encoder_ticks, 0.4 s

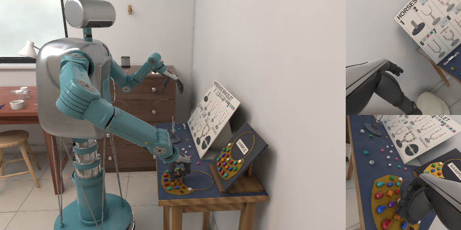R joints 86 77 -114 92 114 -22 -41, 456 -418 11, -1 0 -100, 82 57 -1, 0, tips 18 38 106, 19 56 108, 7 44 74. L joints 30 34 -10 126 30 -101 27, 479 279 158, 0 0 -100, -100 0 0, 96, tips 15 12 123, 21 -106 124, 4 -106 125. Torso joints 300. Base. Camera 360 -1212 581, 8 93 -36, 100 -8 2
3027,2927,751,3100,3340,1797,1586,0,18,38,106,19,56,108,7,44,74,2388,2437,1939,3482,2392,898,2352,96,15,12,123,21,-106,124,4,-106,125,300,0,0,2048

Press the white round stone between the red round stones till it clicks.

3002,2916,759,3084,3367,1810,1556,0,18,41,106,20,51,108,7,44,75,2390,2436,1937,3480,2391,897,2353,96,15,12,123,21,-106,124,4,-106,125,300,0,0,2048
